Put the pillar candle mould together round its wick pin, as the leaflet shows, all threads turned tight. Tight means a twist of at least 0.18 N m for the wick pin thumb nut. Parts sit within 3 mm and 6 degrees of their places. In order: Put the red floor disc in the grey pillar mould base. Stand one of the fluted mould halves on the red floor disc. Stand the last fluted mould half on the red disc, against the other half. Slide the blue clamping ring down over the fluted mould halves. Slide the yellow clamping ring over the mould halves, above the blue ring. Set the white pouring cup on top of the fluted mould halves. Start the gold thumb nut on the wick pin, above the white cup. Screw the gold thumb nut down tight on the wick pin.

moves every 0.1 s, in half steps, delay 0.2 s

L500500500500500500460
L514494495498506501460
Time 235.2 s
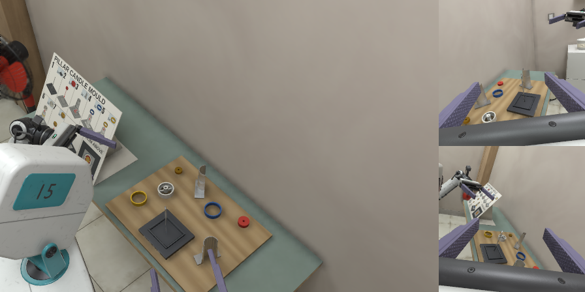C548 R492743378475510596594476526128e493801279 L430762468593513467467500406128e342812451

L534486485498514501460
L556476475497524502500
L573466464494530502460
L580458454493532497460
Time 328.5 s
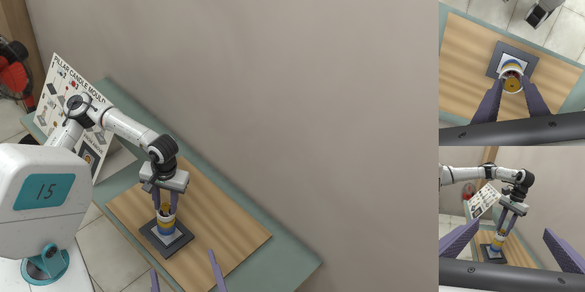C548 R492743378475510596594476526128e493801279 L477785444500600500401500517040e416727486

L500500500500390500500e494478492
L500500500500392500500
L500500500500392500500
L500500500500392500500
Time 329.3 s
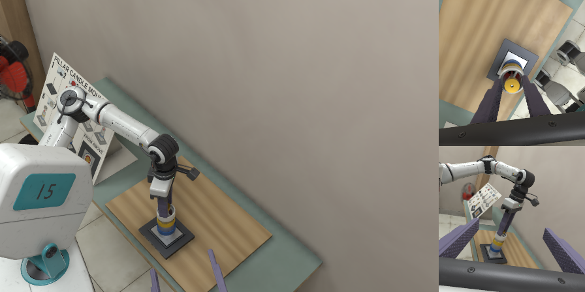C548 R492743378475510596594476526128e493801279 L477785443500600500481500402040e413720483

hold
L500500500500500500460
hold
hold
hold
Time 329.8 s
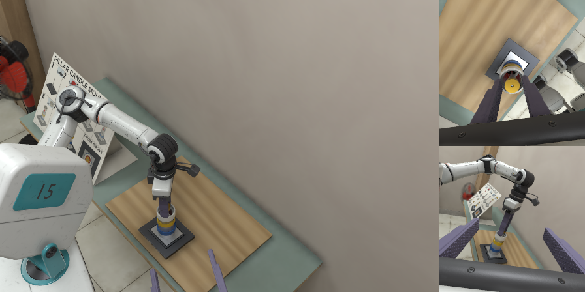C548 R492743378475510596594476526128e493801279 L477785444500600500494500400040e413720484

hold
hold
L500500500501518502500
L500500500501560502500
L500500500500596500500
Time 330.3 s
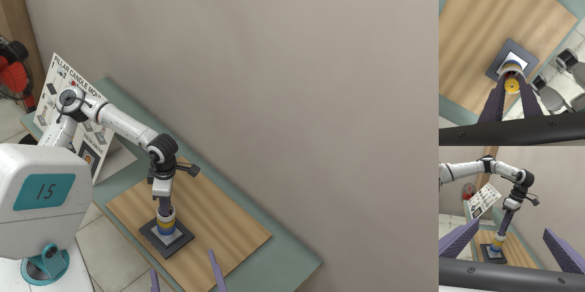C548 R492743378475510596594476526128e493801279 L477785443500600500494500400026e413720484

L500500500499608498500
L500500500500610500500e505516506
L501500502500612500500
L501500502500612500500
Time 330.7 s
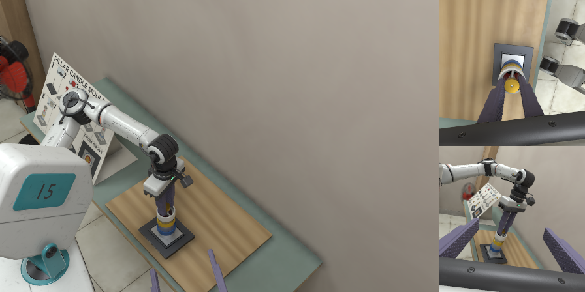C548 R492743378475510596594476526128e493801279 L477785443500600500439500421028e414724485

L501500502500608500500
L501500502500610500500e505514504
L502500499500610500500
L502500499500610500500
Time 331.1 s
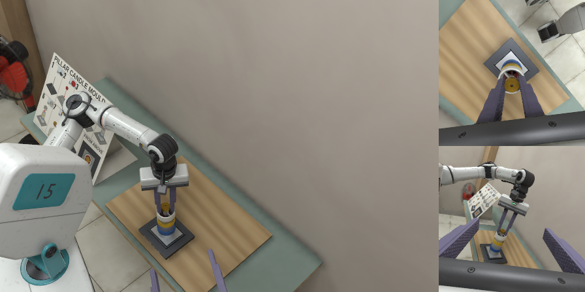C548 R492743378475510596594476526128e493801279 L476785444500600500400500493028e416728486

L502500499500612500500e507516503
L500500500500610500500
L499500498500610500500
L500502500500610500500e504512502
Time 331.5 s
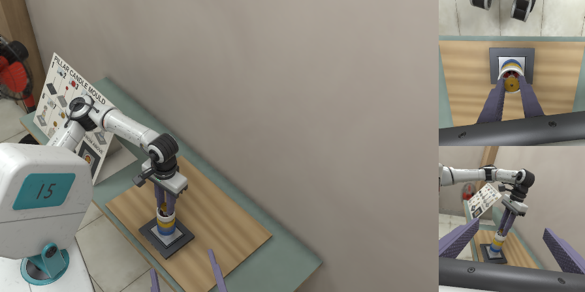C548 R492743378475510596594476526128e493801279 L477785444500600500427500569028e417731487

L500502500500610500500
L500502500500594500500
L500500500500550500500
L500500500500516500500
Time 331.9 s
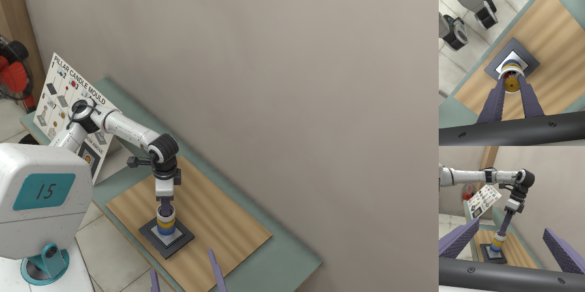C548 R492743378475510596594476526128e493801279 L477785443500600500502500600027e418734488

hold
hold
L500500500500502500523
hold
hold
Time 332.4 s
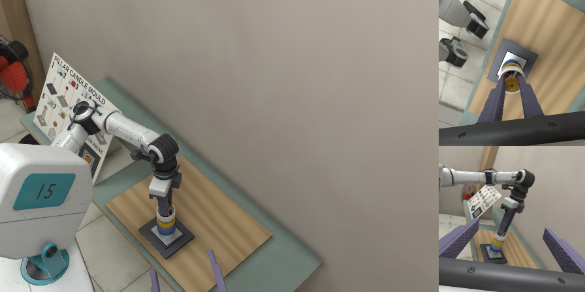C548 R492743378475510596594476526128e493801279 L477785443500600500524500597027e419736488

hold
hold
hold
L498492501
L498470501
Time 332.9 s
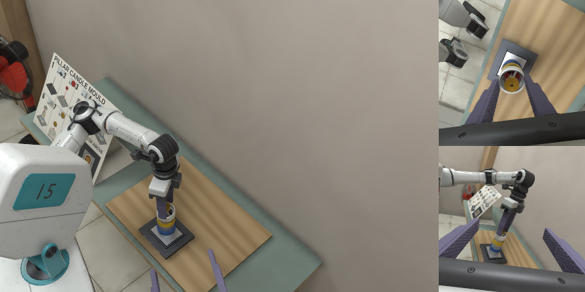C548 R492743378475510596594476526128e493801279 L477785443500600500524500597050e419736488

L496452505500498497500
L490448510501494494500
L482452520500486493500
L474464529501478487500e449486518
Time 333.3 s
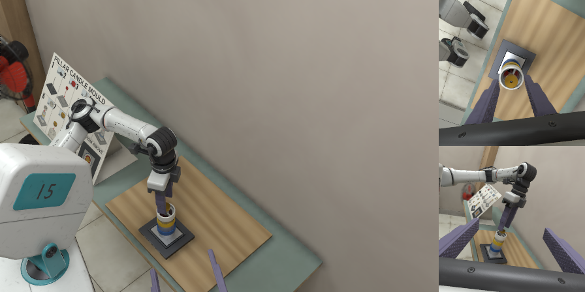C548 R492743378475510596594476526128e493801279 L476778444501600500523500597050e418733487

L469474535500472483500e432492522
L467476539500470483500
L467478539500470483500
L465480537501472484500
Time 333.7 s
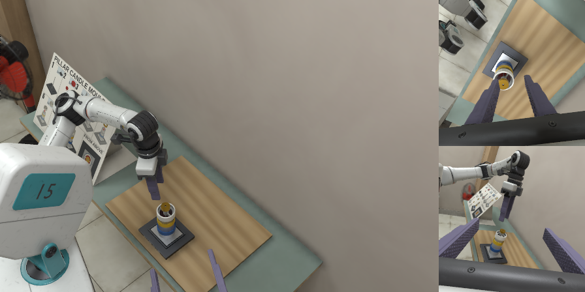C548 R492743378475510596594476526128e493801279 L470770451512599501505498600050e407730491

L469482535501476487500
L477486526500482490500
L486492515500488493500
L495498506500494497500
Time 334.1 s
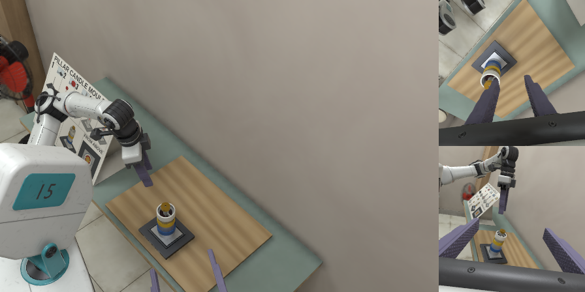C548 R492743378475510596594476526128e493801279 L463765459523597505485499599050e393732494

hold
hold
hold
hold
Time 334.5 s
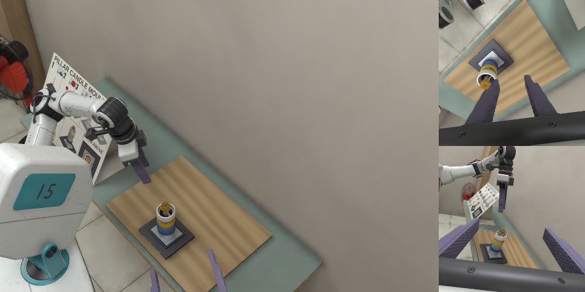C548 R492743378475510596594476526128e493801279 L462765460525597506481499598050e389733495

hold
hold
hold
hold
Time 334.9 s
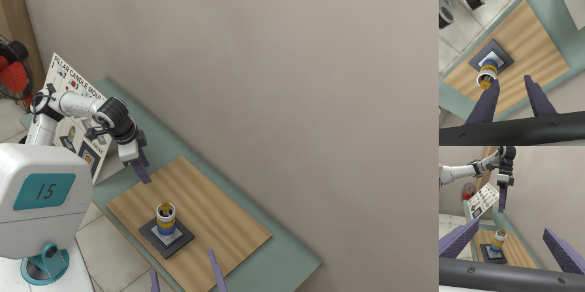C548 R492743378475510596594476526128e493801279 L462765460525597506481499598050e389733495

hold
hold
hold
hold
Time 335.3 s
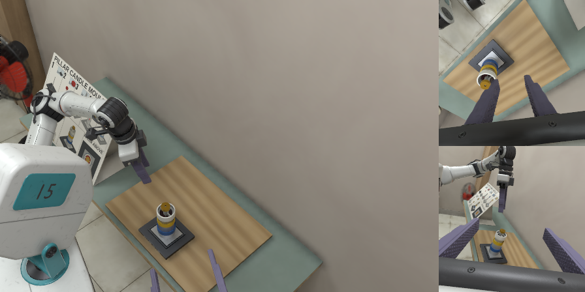C548 R492743378475510596594476526128e493801279 L462765460525597506481499598050e389733495

done
